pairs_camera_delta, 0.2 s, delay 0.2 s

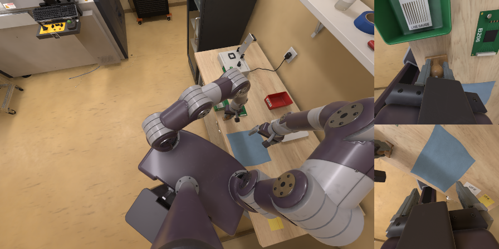R 396 72 679, 0 36 93, 85 49 -19, 94. L 298 -60 909, 0 37 93, 99 12 -5, 30. Camera 1770, 0 -36 -93

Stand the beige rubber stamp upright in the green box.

R: rotation rx=+0.0 ry=+0.1 rz=+0.0 | L: position x=-1 y=-2 z=-3 grip=-10
